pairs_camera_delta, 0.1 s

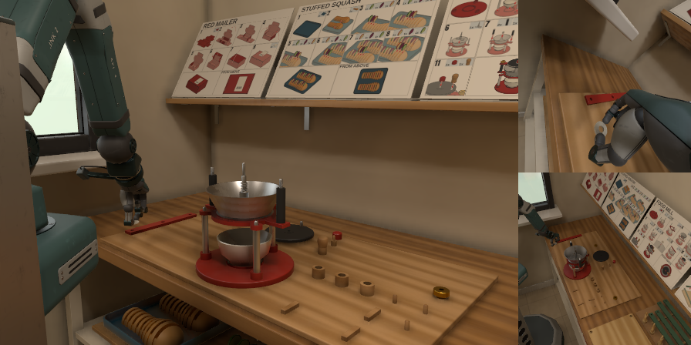R -302 126 1077, 1 98 18, 11 -18 98, 13, tips 17 24 107, 19 60 108, 6 45 64. Base. Camera 382, 0 -98 -18

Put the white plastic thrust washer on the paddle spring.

position x=+34 y=-37 z=-26 rotation rx=+0.0 ry=+4.5 rz=+0.8 grip=-4 thumb thumb_x=+0 thumb_y=+2 thumb_z=-1 index index_x=+1 index_y=-4 index_z=-2 middle middle_x=+0 middle_y=+0 middle_z=+0 | base forward=+0 left=+0 turn_left=+0.0
